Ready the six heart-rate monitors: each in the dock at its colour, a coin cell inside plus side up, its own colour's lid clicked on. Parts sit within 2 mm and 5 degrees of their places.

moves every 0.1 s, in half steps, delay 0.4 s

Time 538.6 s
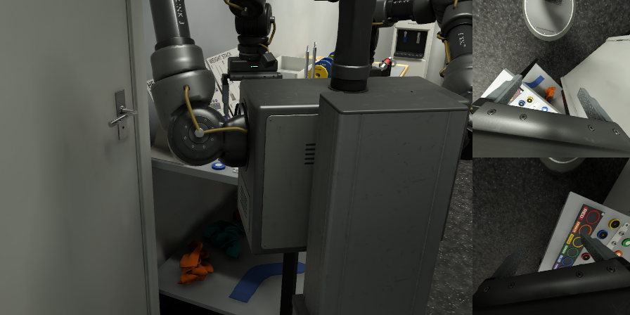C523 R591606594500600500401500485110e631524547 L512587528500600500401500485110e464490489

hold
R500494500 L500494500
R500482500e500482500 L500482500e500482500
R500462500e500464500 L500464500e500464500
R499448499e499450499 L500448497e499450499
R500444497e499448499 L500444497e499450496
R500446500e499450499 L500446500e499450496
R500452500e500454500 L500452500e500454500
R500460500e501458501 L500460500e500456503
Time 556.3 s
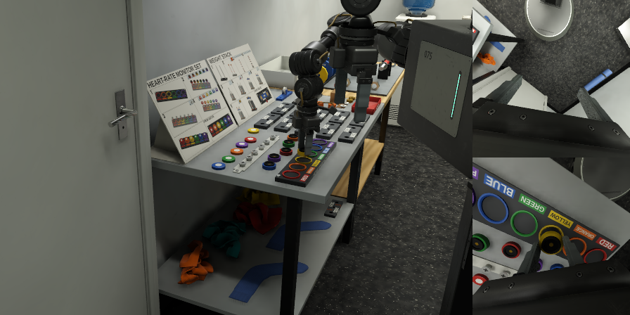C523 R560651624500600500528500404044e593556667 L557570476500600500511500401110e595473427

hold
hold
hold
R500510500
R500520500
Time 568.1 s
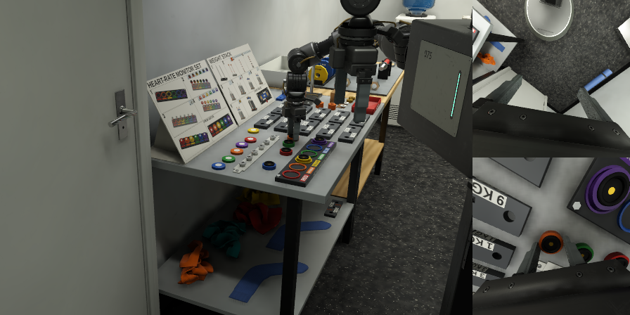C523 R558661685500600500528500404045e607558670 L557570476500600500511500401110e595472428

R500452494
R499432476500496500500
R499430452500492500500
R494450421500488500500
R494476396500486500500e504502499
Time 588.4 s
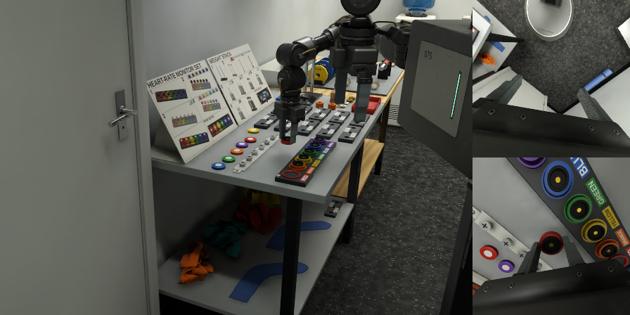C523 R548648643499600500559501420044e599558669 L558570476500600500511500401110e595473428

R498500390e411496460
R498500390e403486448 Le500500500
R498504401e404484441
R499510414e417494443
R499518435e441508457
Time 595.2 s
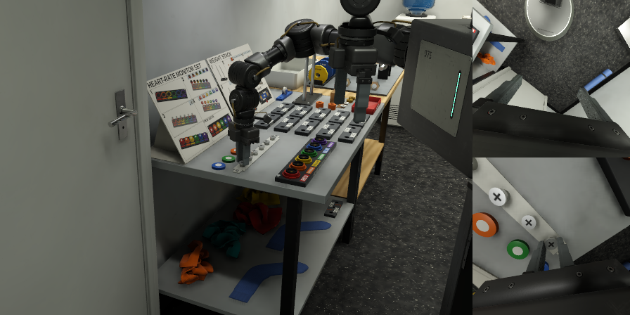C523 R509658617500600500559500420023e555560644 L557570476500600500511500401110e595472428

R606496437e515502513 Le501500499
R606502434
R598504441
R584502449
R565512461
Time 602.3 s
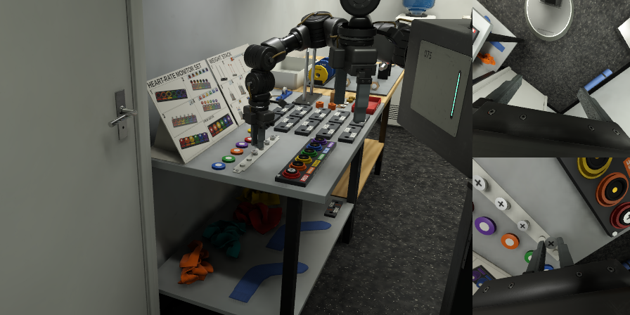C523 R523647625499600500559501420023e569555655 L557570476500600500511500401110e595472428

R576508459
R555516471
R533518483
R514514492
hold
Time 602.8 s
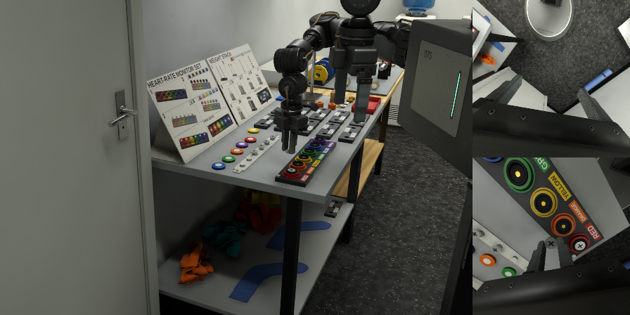C523 R548647612499600500559501420023e576556660 L557570476500600500511500401110e595472428

R500502500
hold
hold
R499510499
R499520499
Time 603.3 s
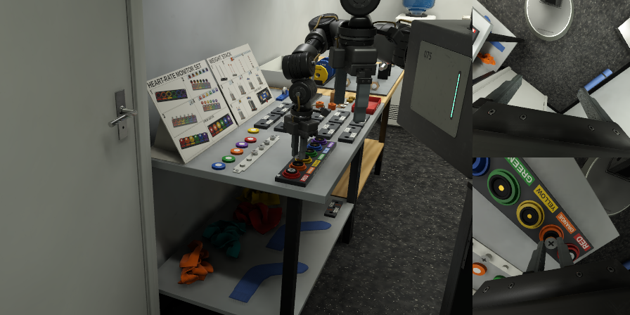C523 R553650609500600500559500420023e576558660 L557570476500600500511500401110e595473427

R500524497
R501520499
R500512500
R500506500500500500510
R500502500500500500509
hold
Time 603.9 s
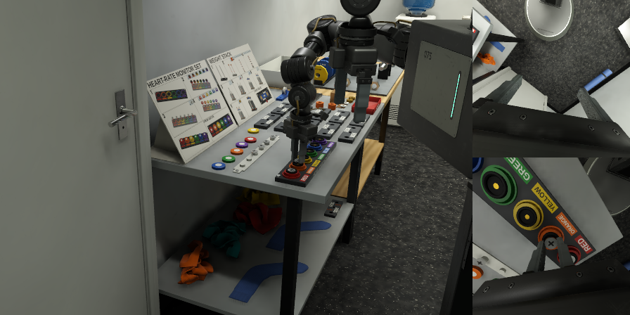C523 R553653609500600500560500420023e575559659 L557570476500600500511500401110e595473428

hold
R500498500
R497482503500502500500
R491464508500506500505
R474458527500510500500
R455466545500514500500
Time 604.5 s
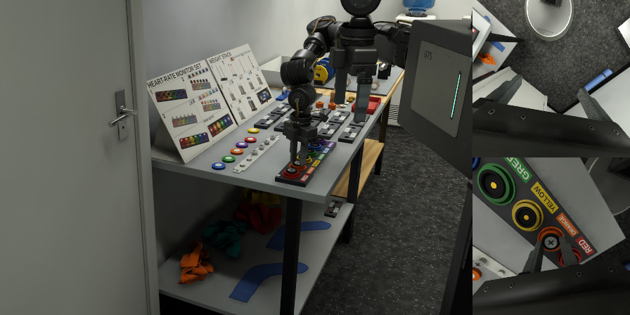C523 R553654609500600500560500420032e575560659 L557570476500600500511500401110e595473427

R437482564500518500500
R428494575500520500500
R424500579500520500500
R424500579501522499500e489490494
R424500577503520500500
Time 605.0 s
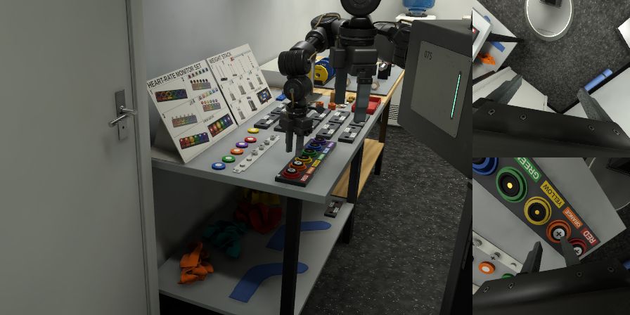C523 R548648614500600500555500416037e578557661 L558570476500600500511500401110e595473428

R425500575501520501500
R434510567501518501500
R447520555501516501500
R466530534501510501500
R484534515501506501500
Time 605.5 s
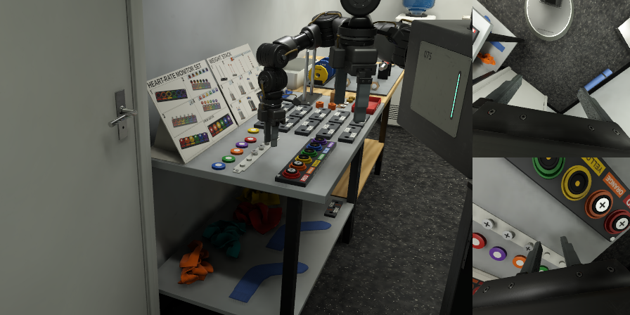C523 R530647632501600500539499408037e578555661 L557570476500600500511500401110e595473427

R496526504
R500514500
hold
hold
hold
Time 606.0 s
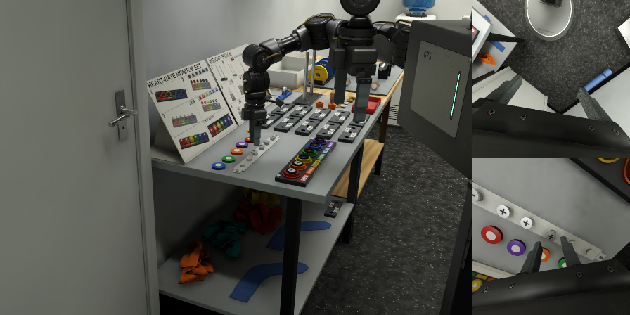C523 R519652644500600500528500404037e572557658 L557570476500600500511500401110e595473427

R501512499
R503522500
R503526500
R501522501
R500518500
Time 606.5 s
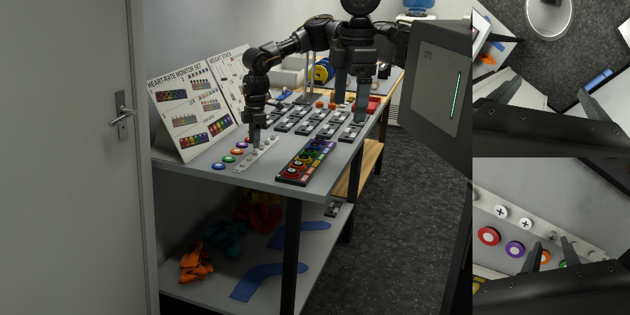C523 R519654644500600500528500404037e572558657 L557570476500600500511500401110e595473427

R501512499
hold
hold
hold
R500500500500500500479
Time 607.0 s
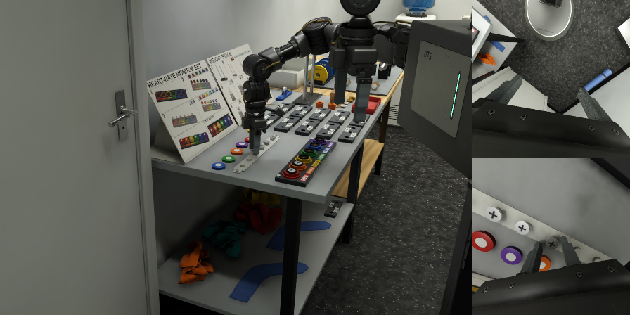C523 R519659644500600500528500404037e571560657 L557570476500600500511500401110e595473427

hold
hold
hold
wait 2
R500488500
R500468500500500500490
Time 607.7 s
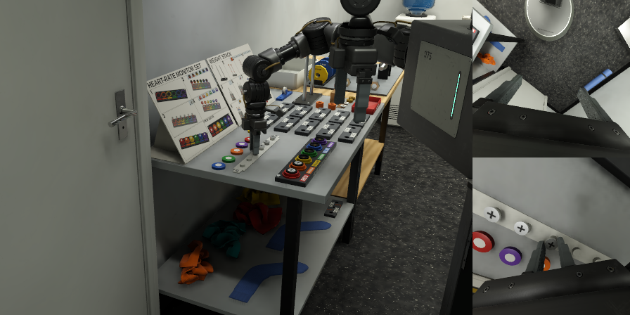C523 R519660644500600500528500404024e571561657 L557570476500600500511500401110e595473427

R509450495
R526438487
R549446476e540474525
R572464463
R589486455
R596496454
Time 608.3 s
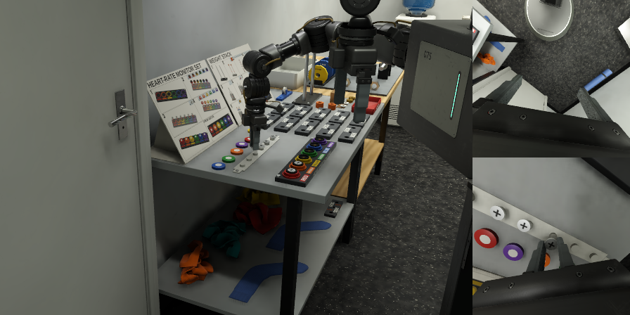C523 R520655644500600500528500404023e573559658 L557570476500600500511500401110e595473427

R596500454
R597500451
R588500454
R578502460
R559508470
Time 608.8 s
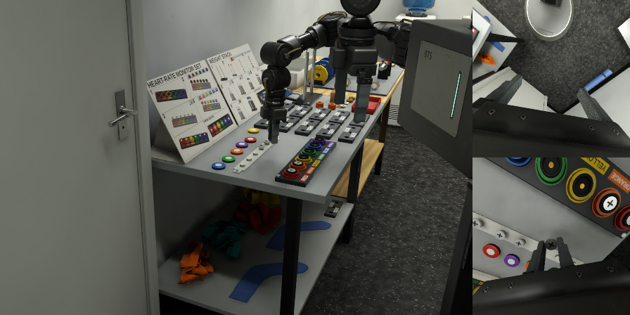C523 R537647635499600501528501404023e585556664 L557570476500600500511500401110e595473428

R540514479
R524516488
R512514495
hold
hold
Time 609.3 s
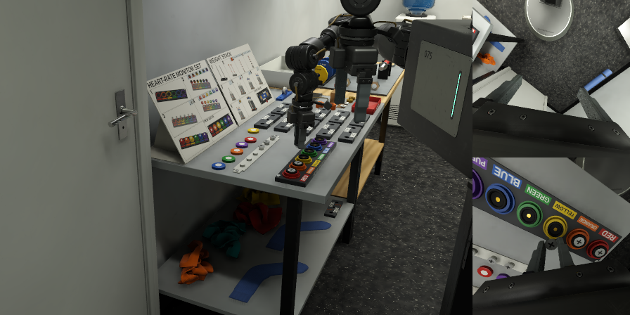C523 R557647625499600501528501404023e594557667 L558570476500600500511500401110e595473428

hold
hold
R500510500
R501520501
R501524501
R503518500
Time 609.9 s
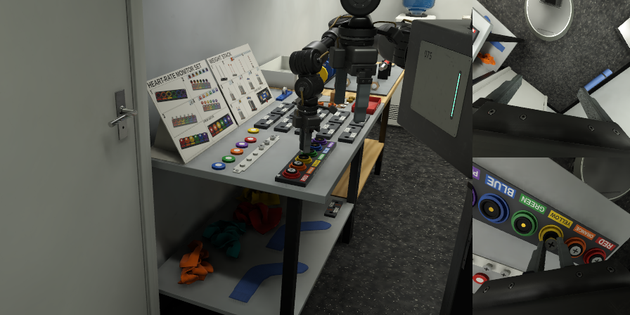C523 R560650624500600500528500404023e594558667 L557570476500600500511500401110e595472428

R501512499
R500506500500500500510
R500502500500500500509
hold
hold
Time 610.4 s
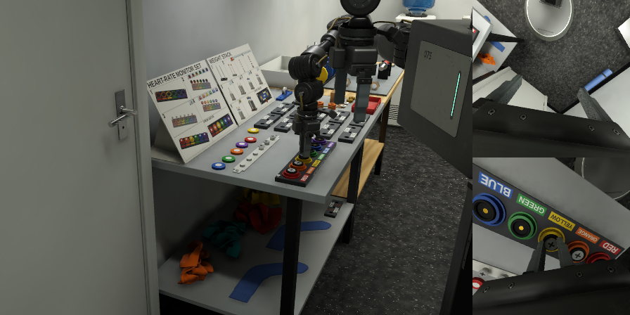C523 R561654624500600500528500404023e593559667 L557570476500600500511500401110e595472427

R499498501
R497482503
R491464508500500500505
R474460525
R456468544
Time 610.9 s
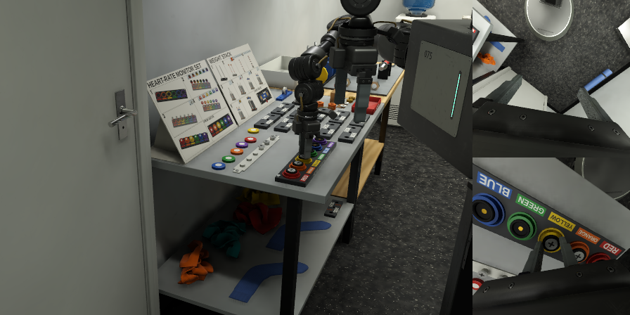C523 R560654624500600500528500404032e593559667 L557570476500600500511500401110e595472427

R437482561
R427492571
R421498576
R422500575e468492492
R424500574e462490489
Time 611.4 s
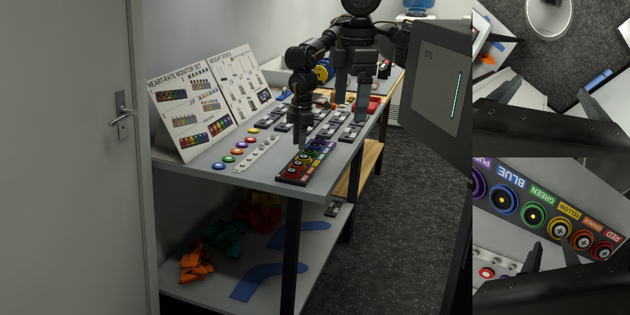C523 R554647630500600500528500404037e596558668 L558570476500600500511500401110e595473427

R425502572
R435510566
R447520552
R468530533
R485534514
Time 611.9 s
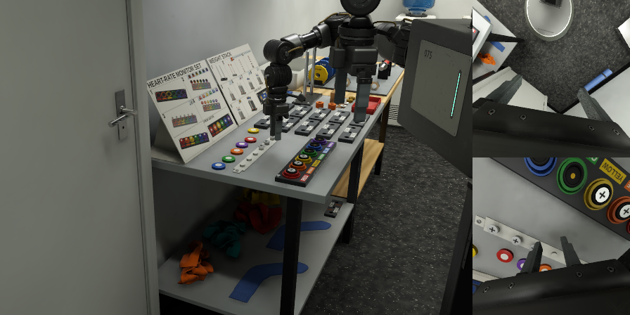C523 R536647648500600499528499404037e590556666 L557570476500600500511500401110e595472428

R497526506
R500514500
R500504500
hold
hold
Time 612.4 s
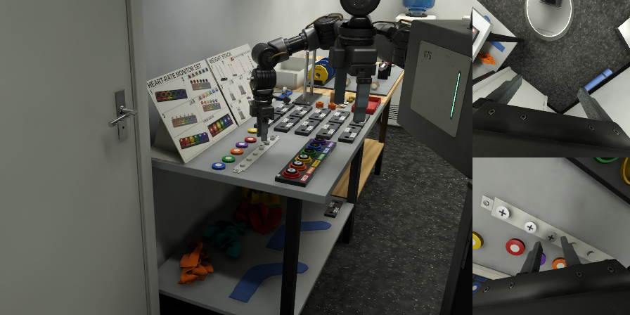C523 R526653657500600500528500404037e581557662 L557570476500600500511500401110e595472428

R500510500
R501520501
R503526500
R500522500
R500516500
R500510500
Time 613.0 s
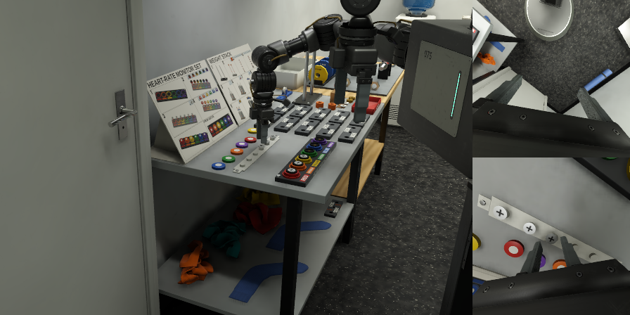C523 R526655657500600500528500404037e580558662 L557570476500600500511500401110e595473427

hold
hold
hold
R500500500500500500479
hold
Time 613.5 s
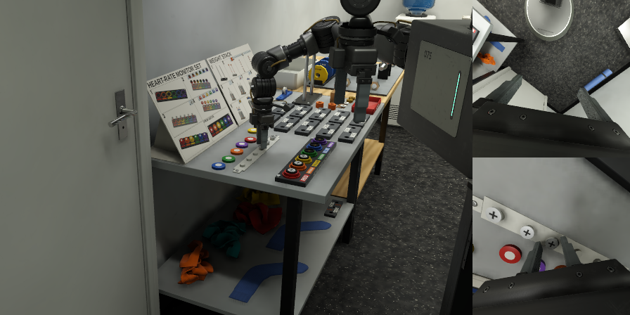C523 R526660657500600500528500404037e579560661 L557570476500600500511500401110e595473427

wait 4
R501486499500500500490
R503464497
R516444491
R542436480
R570446467
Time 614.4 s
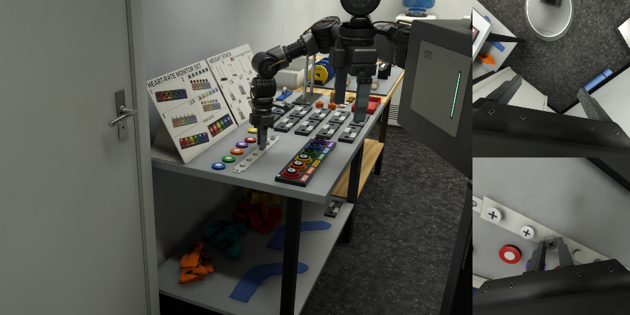C523 R526660657500600500528500404023e579560661 L557570476500600500511500401110e595473427

R594470457
R608490449
R614500446
R607502447
R598502453
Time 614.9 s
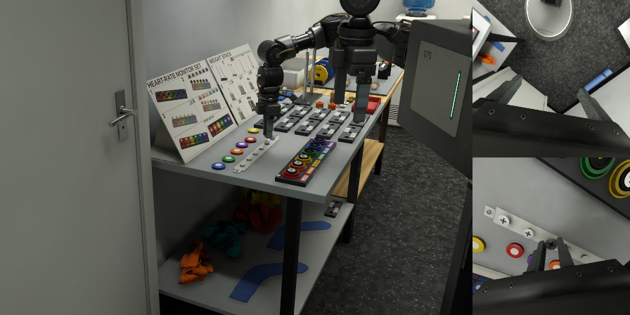C523 R531649655500600500528501404023e589557666 L557570476500600500511500401110e595473428

R576506462
R555514474
R533518483
R514514492
R504508499
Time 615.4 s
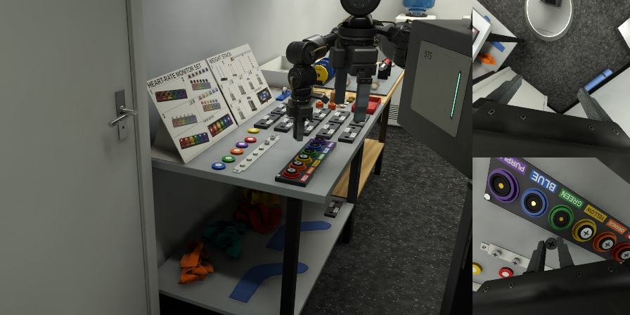C523 R559647642500600501528501404023e607558670 L557570476500600500511500401110e595473427

R500504500
hold
hold
hold
R503508500
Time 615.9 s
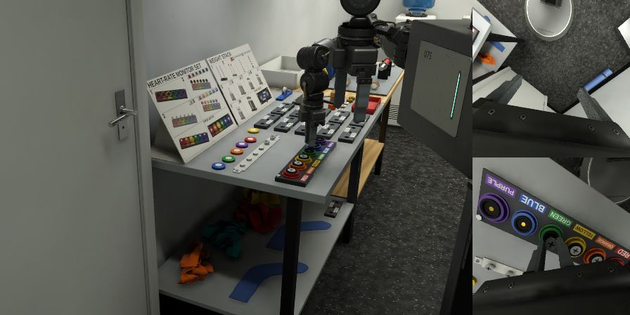C523 R567650638500600500528500404023e611558671 L557570476500600500511500401110e595473427

R504516502
R504520502
R500518500
R500512500
R500508500500500500510
R500502500500500500509
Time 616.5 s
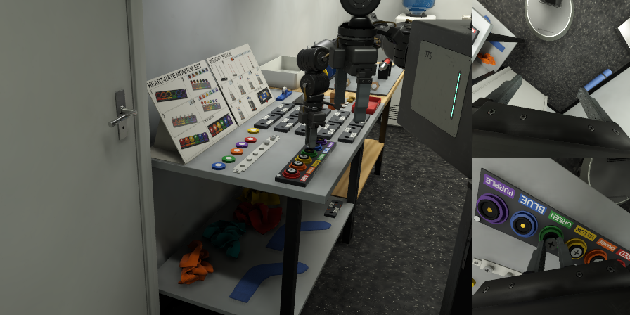C523 R567652638500600500528500404023e611558671 L557570476500600500511500401110e595473428

hold
hold
R499496499
R494478503
R485460511500500500505e514502500
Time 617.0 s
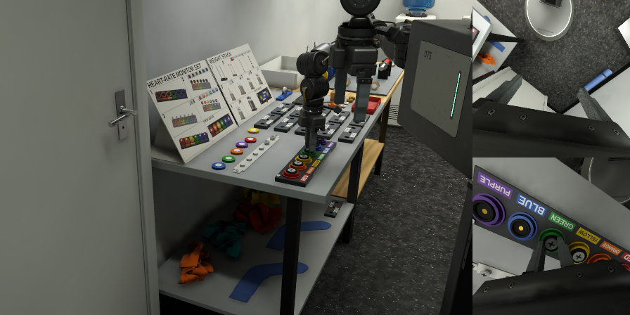C523 R567654638500600500528500404031e610558671 L557570476500600500511500401110e595472427

R461458534
R436472554
R417486572
R408496577
R405500580e437492488
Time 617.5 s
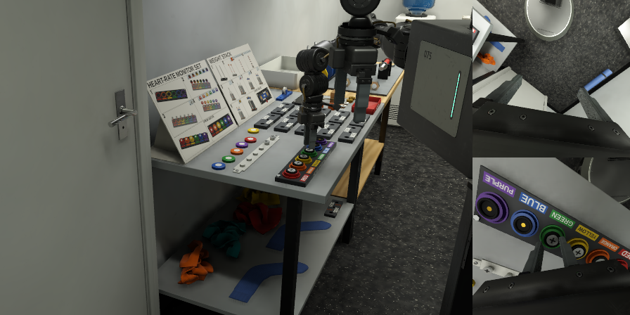C523 R566651639500600500528500404032e611558671 L557570476500600500511500401110e595473428

R407502579e428490485
R417508572e428490482
R429516561
R452528542
R475536523
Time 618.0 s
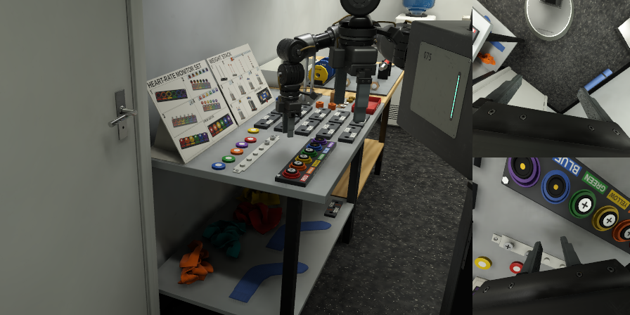C523 R547647656501600499528499404037e601558669 L557570476500600500511500401110e595473427

R494530508
R499514501
R500504500
hold
hold
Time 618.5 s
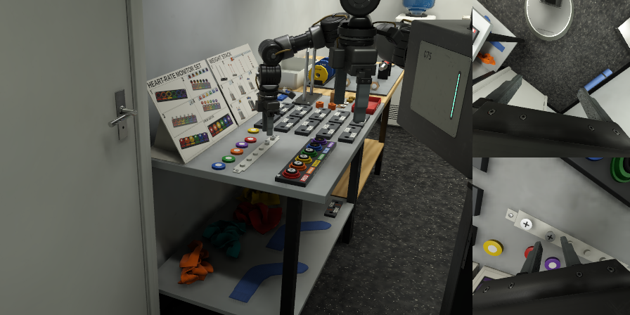C523 R532652668501600500528499404037e586557665 L557570476500600500511500401110e595473427

hold
hold
hold
R501510499
R500520500
R500526500
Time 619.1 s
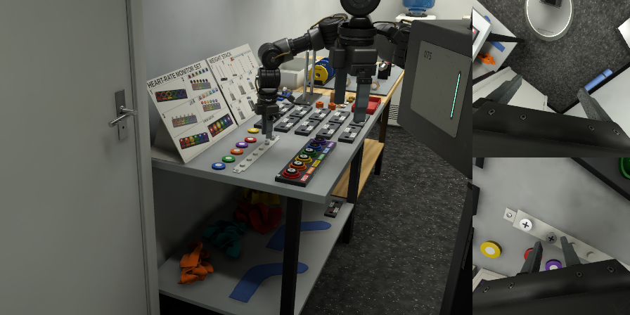C523 R531654669500600500528500404037e586558664 L557570476500600500511500401110e595473427

R500524500
R500516497
R499510499
hold
hold
hold
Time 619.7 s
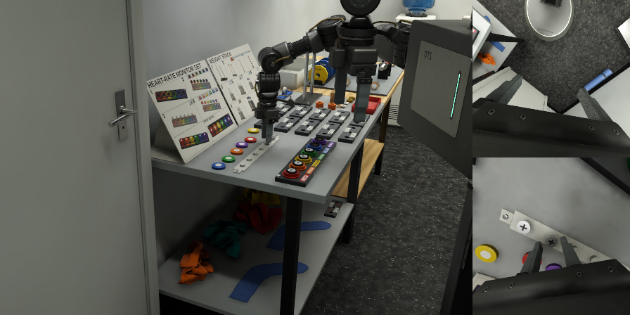C523 R531658669501600500528500404037e585559664 L557570476500600500511500401110e595473427

R500500500500500500479
hold
hold
hold
hold
hold
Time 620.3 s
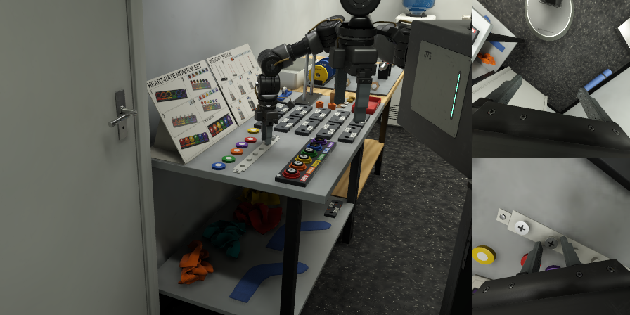C523 R531660669500600500528500404037e584560664 L557570476500600500511500401110e595473427

R501486499500500500490
R504464499
R519442494
R544434483
R573448473500500500500
R597472464
R613492457
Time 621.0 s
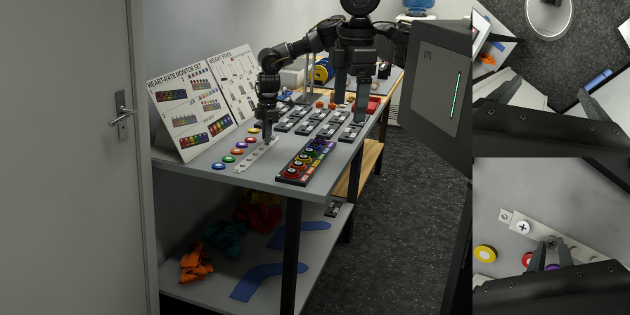C523 R531657668500600500528500404023e585559664 L557570476500600500511500401110e595473428

R618500456
R610502457
R602504460
R582506468
R559514478e542490501
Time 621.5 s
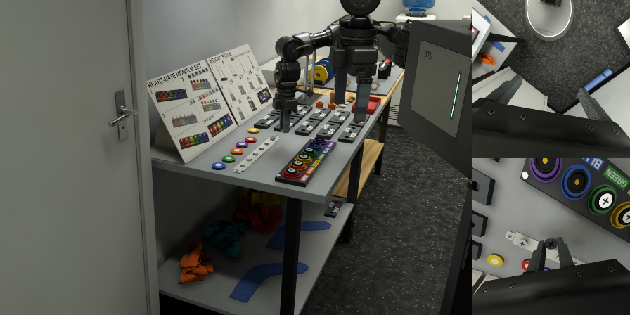C523 R550647662500600501528501404023e606558670 L557570476500600500511500401110e595473428

R534516487
R514514495
R501508499
hold
hold
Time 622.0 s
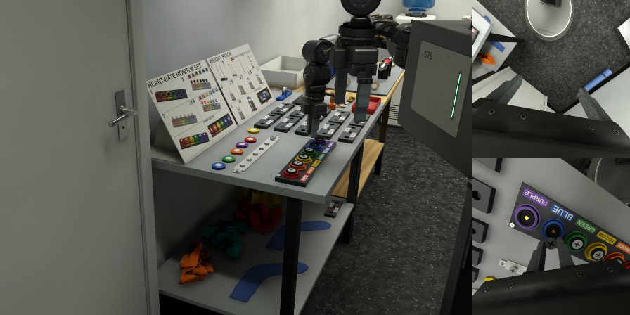C523 R572648653500600500528500404023e625558671 L558570476500600500511500401110e595473427

hold
R501508499
R501518499
R501522501
R500518500
R500510500
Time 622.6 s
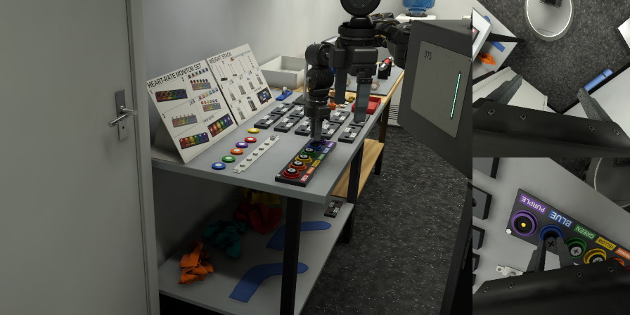C523 R573650653500600500528500404023e625557671 L557570476500600500511500401110e595473428

R500506500500500500510
R500502500500500500509
hold
hold
R500498500500498500500
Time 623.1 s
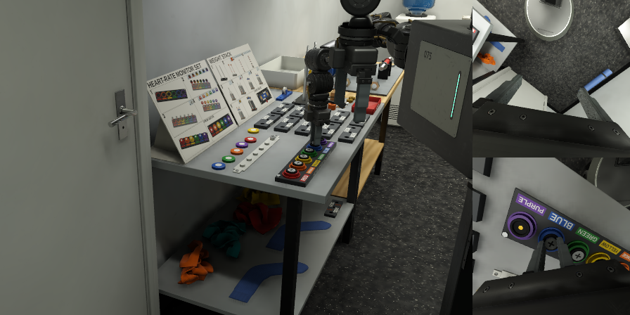C523 R574654653500600500528500404023e624557672 L557570476500600500511500401110e595473427

R497480503500492500500
R490460510500482500505
R472458523500472500500
R456470535500464500500
R445486543500460500500
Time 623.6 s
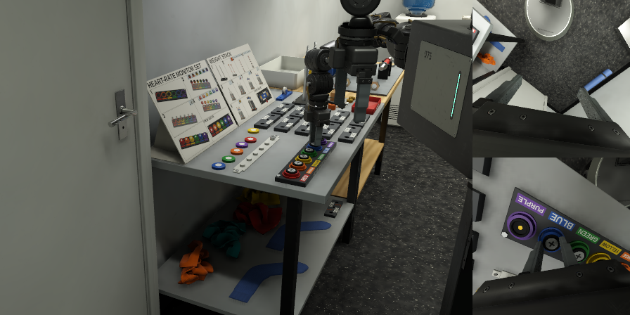C523 R574654653500600500529500404032e624557672 L557570476500600500511500401110e595473427

R440494547500458500500
R440498547500458500500
R442498546501460501500
R445500546501460501500
R443500548501460501500
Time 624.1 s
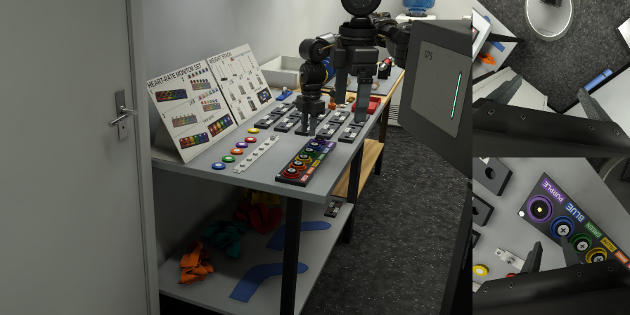C523 R566647659500600500551500414037e621556672 L558570476500600500511500401110e595473427

R442500549501458501500
R442502546501458501500
R443508545503458500500
R448516541501462499500
R465528530501470499500
